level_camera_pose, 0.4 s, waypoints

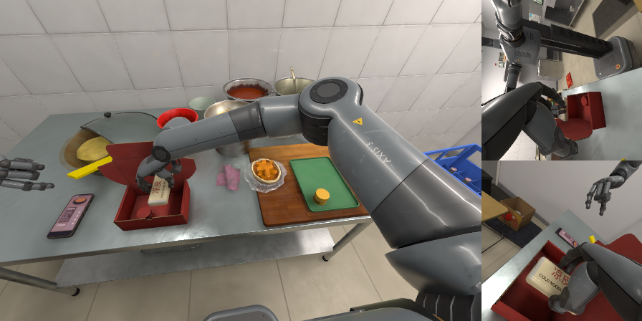R -266 484 350, -1 100 1, -99 0 -12, 53, tips 16 13 123, 27 82 125, 6 82 125, -14 42 56. L -540 380 314, 40 76 51, -79 1 61, 47, tips 16 -3 123, 27 -89 125, 6 -44 75, -13 -40 66. Base. Head -8 46. Camera 626, 0 72 69, 100 0 0
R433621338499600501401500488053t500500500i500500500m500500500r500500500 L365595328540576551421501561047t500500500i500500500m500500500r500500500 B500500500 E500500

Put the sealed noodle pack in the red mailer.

R434635338499600500401499489038t501514498i499493500m500492499r500499500 Lt500501500
